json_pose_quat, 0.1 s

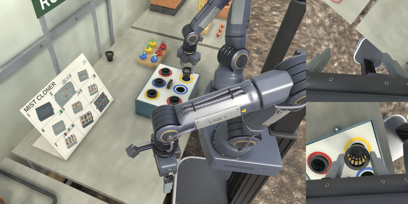R 249 -290 172, -6 -10 -99, -86 50 0, 53. L 319 400 325, 0 0 -100, 35 -94 0, 110. Base. Camera 312 792 1025, 7 -69 -72, -99 -13 3
{"right": {"position": [0.249, -0.290, 0.172], "rotation": [0.051, 0.498, -0.865, 0.031], "gripper": 0.053}, "left": {"position": [0.319, 0.400, 0.325], "rotation": [0.000, 0.984, 0.176, 0.001], "gripper": 0.110}, "base": [0.000, 0.000, 0.000]}

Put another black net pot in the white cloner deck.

{"right": {"position": [0.249, -0.290, 0.148], "rotation": [0.052, 0.498, -0.865, 0.031], "gripper": 0.050}, "left": {"position": [0.320, 0.400, 0.325]}}
